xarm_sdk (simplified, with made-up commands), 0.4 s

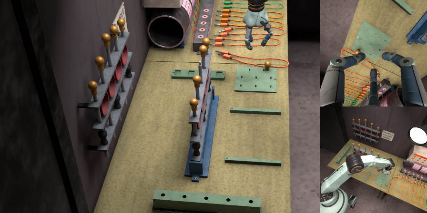R 407 -405 190, 0 0 -100, 100 -1 0, 46, tips 0 -31 146, 26 15 147, -27 16 146. Base. Camera 385 1378 1319, 18 -76 -63, -98 -17 -8
arm.set_servo_cartesian([407.3, -405.4, 189.7, -180.0, -0.1, 89.5])
arm.set_gripper_position(275)
arm.move_thumb(0.0, -30.7, 146.1)
arm.move_index(26.4, 15.5, 146.7)
arm.move_middle(-27.3, 16.0, 146.2)
base.move(0.0, 0.0, 0.0)

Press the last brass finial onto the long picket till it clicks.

arm.set_servo_cartesian([366.8, -463.2, 122.8, -180.0, 0.2, 89.5])
arm.move_thumb(0.0, -30.6, 146.1)
arm.move_index(26.4, 15.3, 146.8)
arm.move_middle(-27.4, 16.1, 146.1)
